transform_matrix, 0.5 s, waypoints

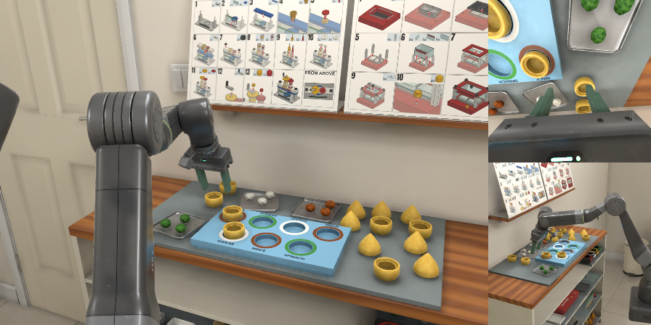R 716 47 917, 29 -6 -95, 20 98 0, 58. Base. Camera -307 -278 1385, 91 22 -35, 22 -98 -4
matrix: -0.935 0.202 0.292 0.716 0.192 0.979 -0.062 0.047 -0.299 -0.002 -0.954 0.917; gripper: 0.058
base: 0.000 0.000 0.000

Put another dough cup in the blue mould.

matrix: -0.959 0.204 0.199 0.762 0.200 0.979 -0.039 0.075 -0.203 0.002 -0.979 0.898
